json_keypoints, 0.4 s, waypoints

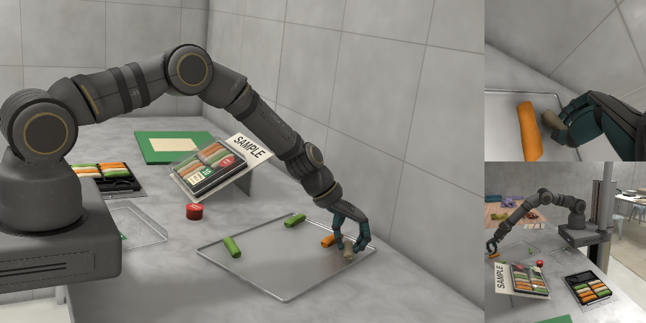R 672 -50 23, 6 -4 -100, 85 -53 7, 18, tips 13 23 105, 18 54 105, 3 53 106. Base. Camera 13 -848 510, 41 86 -30, 91 -41 9
{"arm": {"points": [664.8, -45.6, 142.5, 655.9, -40.3, 21.5, 687.8, -60.2, 24.1], "thumb": [12.6, 23.1, 104.7], "index": [18.0, 53.5, 105.4], "middle": [3.3, 53.3, 105.7]}, "base": [0.0, 0.0, 0.000]}

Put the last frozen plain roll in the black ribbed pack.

{"arm": {"points": [661.8, -41.8, 165.0, 659.9, -41.0, 44.6, 677.7, -51.8, 46.0], "thumb": [12.7, 28.7, 103.7], "index": [17.9, 52.2, 105.1], "middle": [3.3, 51.2, 104.9]}, "base": [-0.1, 0.0, 0.000]}
